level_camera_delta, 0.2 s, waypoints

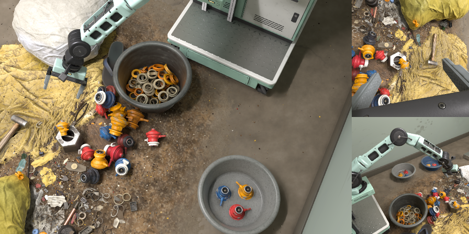R -394 1273 695, -42 85 -33, -91 -41 10, 110. Camera 1734, 2 91 42, 100 -2 0

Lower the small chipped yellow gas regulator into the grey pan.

R500523500
